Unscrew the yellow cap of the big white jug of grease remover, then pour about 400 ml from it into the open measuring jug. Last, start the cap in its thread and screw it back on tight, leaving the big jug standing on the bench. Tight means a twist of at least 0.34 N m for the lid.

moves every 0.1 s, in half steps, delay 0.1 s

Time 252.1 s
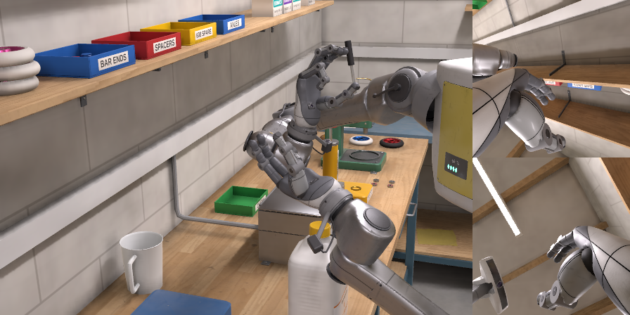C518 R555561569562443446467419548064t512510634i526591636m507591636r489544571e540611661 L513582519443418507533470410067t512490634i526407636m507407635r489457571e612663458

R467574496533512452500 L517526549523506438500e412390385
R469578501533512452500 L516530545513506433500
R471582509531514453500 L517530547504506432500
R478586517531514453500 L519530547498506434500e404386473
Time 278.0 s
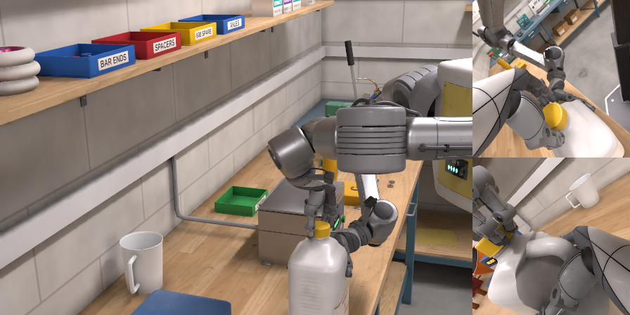C518 R544675574467530411409514539104t508485630i525619632m507615634r489618629e588619682 L544647571500600500438500421056t513485634i525413635m507413635r489456571e549568473

Rt493524502 L504498501500554500500
Rt493524502 L504498499498540501500
Rt493524502 L502500499498522501500
Rt493524502
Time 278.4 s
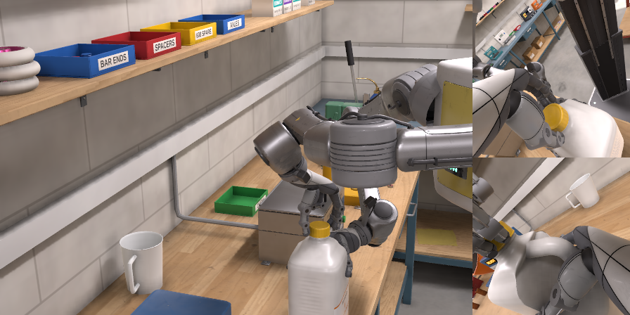C518 R544675574467530410409514539104t508485630i525619632m507615634r489618629e588619682 L544647572500600500414500448056t513485634i525413635m507413635r489456572e549575482

Rt493524502
Rt493524502 L504498499
Rt493524502 Lt500498500i500502500m500502500
Rt493524502 Lt501495500i500505500m500505500
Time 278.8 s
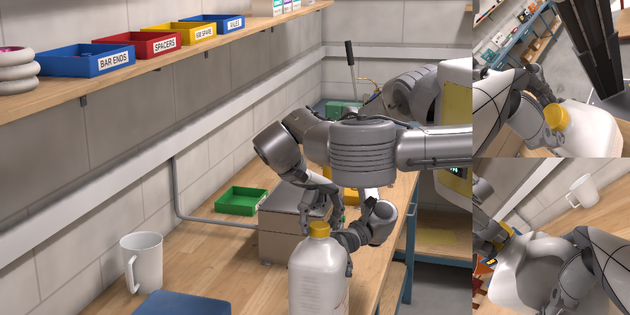C518 R544675573467530411409514539104t508485630i525619632m507615634r489618629e588619682 L544647572500600500414500449056t513485634i525413635m507413635r489456572e548576483

Rt493524502 Lt501492500i500509500m500508500
Rt493524502 Lt502490500i500510500m500510500
Rt493524502 Lt500501500i500511500m500511500
Rt493524502 Lt500493498i500502499m500502499r500500499
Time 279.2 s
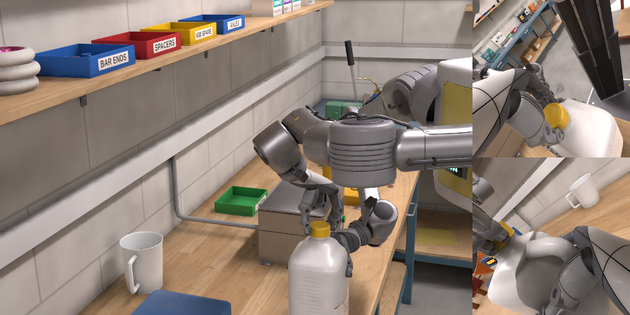C518 R544675573467530411409514539104t508485630i525619632m507615634r489618629e589619682 L544647572500600500414500449043t513480635i525422636m507421636r489456572e549576483

Rt493524502 Lt502478495i499507498m500506497r500500497
Rt493524502 Lt504464490i498512496m500511495
Rt493524502 L503498497500496500500t503464490i498515496m499514495r500500497
Rt493524502 L504498499500480500500t504464489i498518495m499517494r500500497
